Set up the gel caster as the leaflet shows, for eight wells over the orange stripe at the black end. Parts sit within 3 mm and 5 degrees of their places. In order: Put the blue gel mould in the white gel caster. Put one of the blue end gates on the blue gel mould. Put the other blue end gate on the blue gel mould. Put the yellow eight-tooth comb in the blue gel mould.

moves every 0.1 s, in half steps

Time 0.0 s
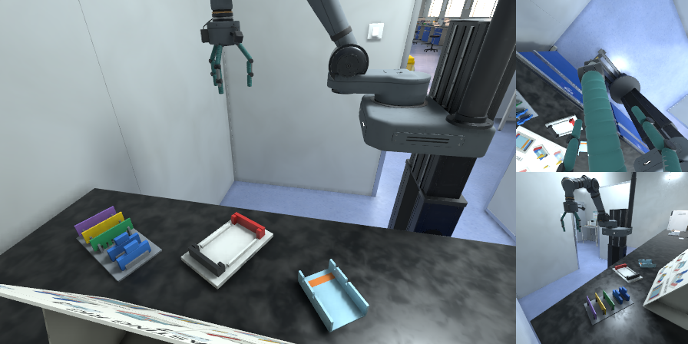C530 R479550474500600500526500596128e535467458

R500500500500500500460
R502502497500500500460
R503504492500502500460
R511510476500504500460
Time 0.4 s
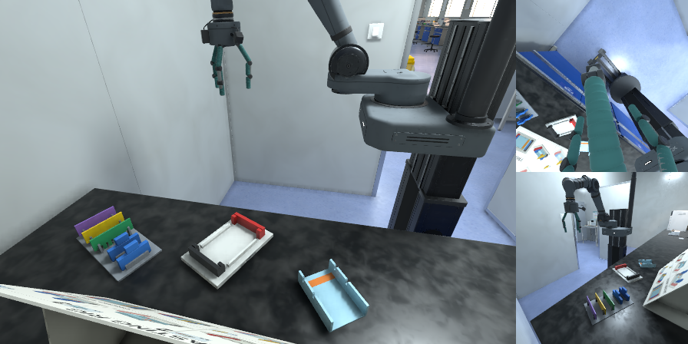C530 R480551472500600500527500596112e535466457

R523520457500508500460
R533528432500514500460
R543534413500518500460
R549538402500518500460
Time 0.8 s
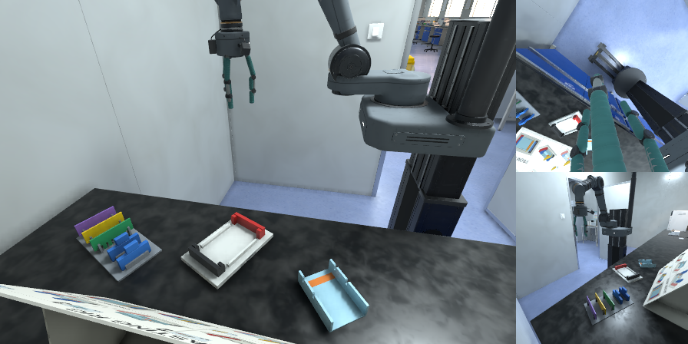C530 R488558456500600500538500593076e541463449

R550540397500518500460
R551540396500518500500
R551540396498520499500
R553540397498520499500
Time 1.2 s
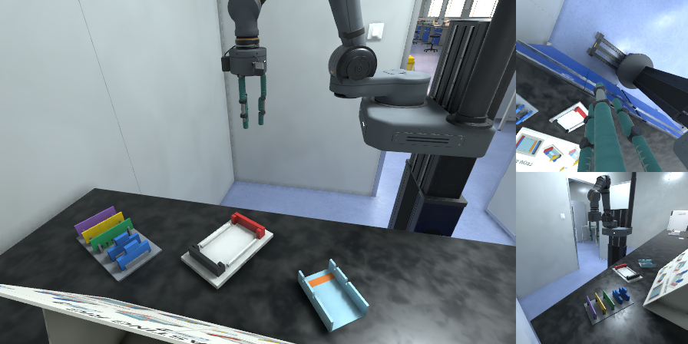C530 R499567433500600500551500586041e547460436

R551542399498520499500
R550540397498520499500
R550540397500520500500
R553540397500520500500
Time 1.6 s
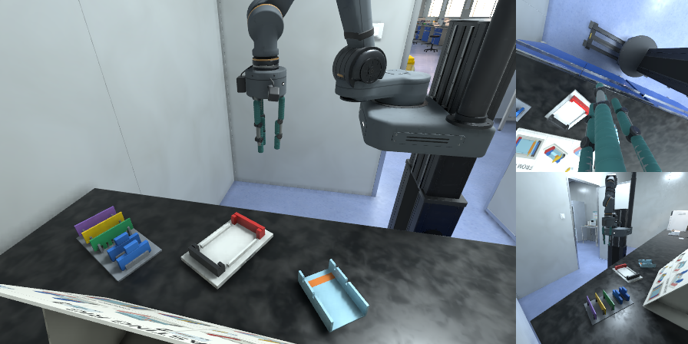C530 R510576410500600501564499577041e550460422

R553540397498520499500
R551540396497520500500
R550540397497520500500
R551540399498520499500
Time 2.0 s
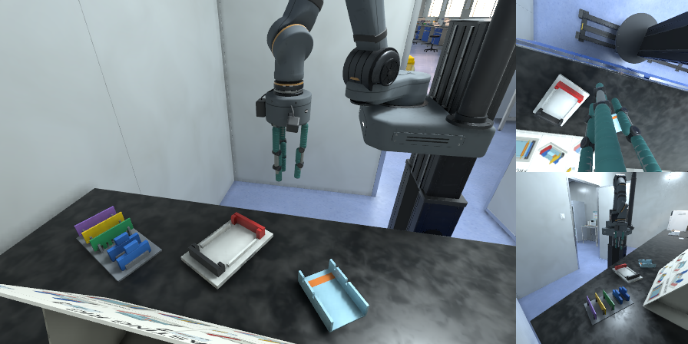C530 R521586387500600501575499566041e550463405

R553540397498520499500
R551540396499520502500
R551540396499520502500
R551540396497520500500
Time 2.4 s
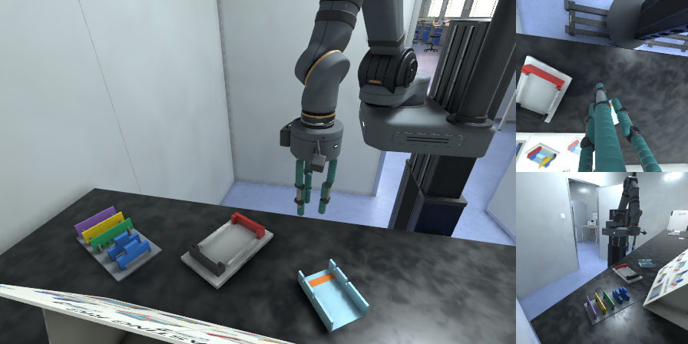C530 R533595364500600501584499554041e552468385

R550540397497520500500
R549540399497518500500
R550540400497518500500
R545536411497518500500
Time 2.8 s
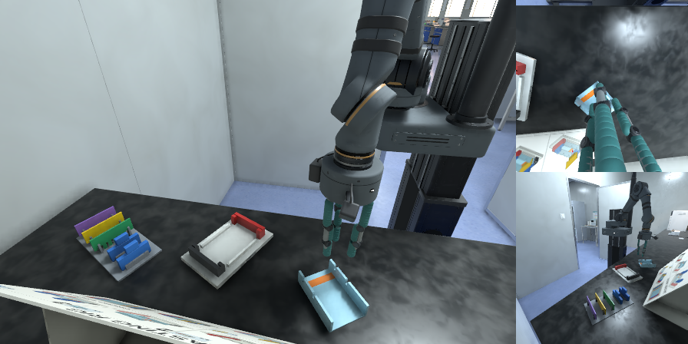C530 R543604342500600501591500541041e558477365

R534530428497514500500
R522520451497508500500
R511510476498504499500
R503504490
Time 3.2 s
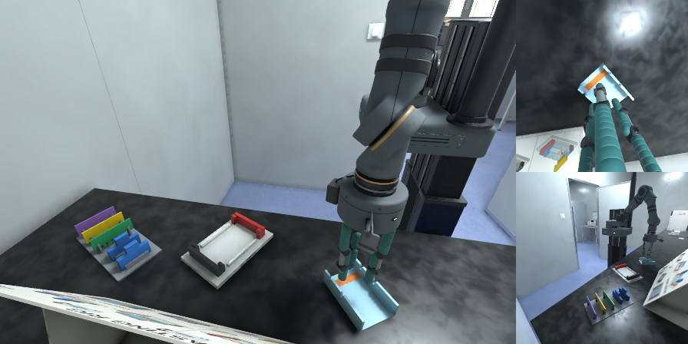C530 R548608332500600501593499536041e562482357

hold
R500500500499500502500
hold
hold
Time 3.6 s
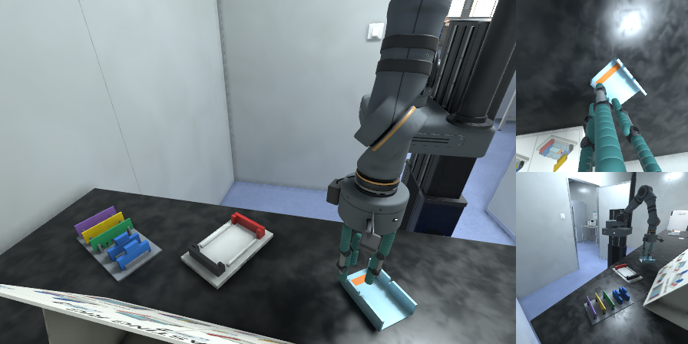C530 R548608332500600500593500536041e563482356

hold
R503500500
R511500498
R529500494
R549500492
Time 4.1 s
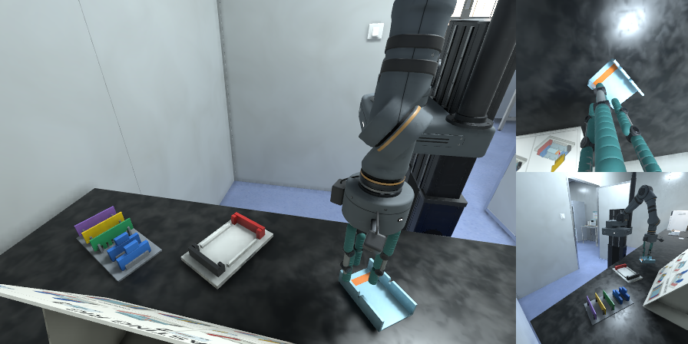C530 R551608332500600500594500535041e565482356

R566500489
R574500488
R567502491
R553502493
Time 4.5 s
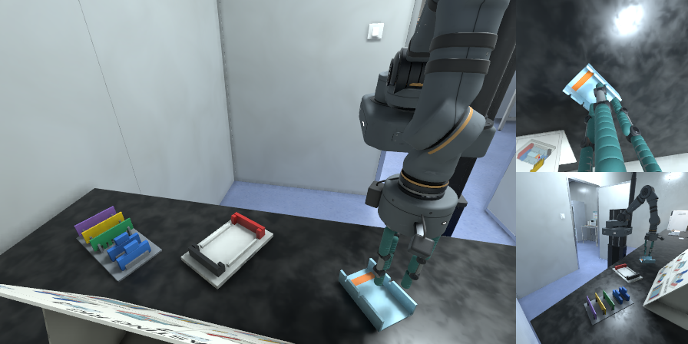C530 R566608329499600500593501535041e575481352

R534502495
R517502498
hold
hold
